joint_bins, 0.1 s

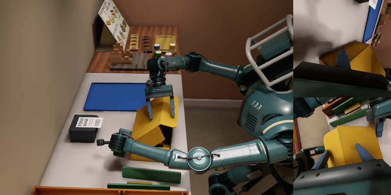R joints 95 21 -73 78 -66 86 -21, 485 13 190, -14 53 -84, 97 -8 -21, 83. L joints 78 10 -56 31 -76 84 2, 636 46 56, -5 -75 -66, -22 -64 74, 0. Torso joints 278. Base. Camera 492 1126 1005, 4 -84 -55, -100 -5 -1

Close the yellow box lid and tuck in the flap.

128 131 126 137 119 121 128 151 127 130 128 133 128 127 131 0 128 128 128 128
